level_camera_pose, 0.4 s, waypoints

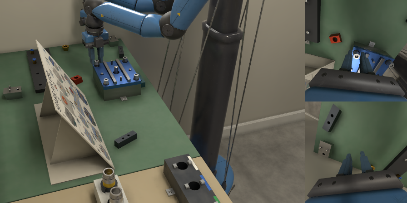R -244 760 1590, 0 100 0, -53 0 -85, 27. L -197 759 1354, 0 100 0, 88 0 47, 25. Base. Camera 1711, 2 58 82, 100 -4 0
R439690648500600500447500415027 L451690588500600500588500547025 B500500500

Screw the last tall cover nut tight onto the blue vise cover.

L451690589500600500589500546007
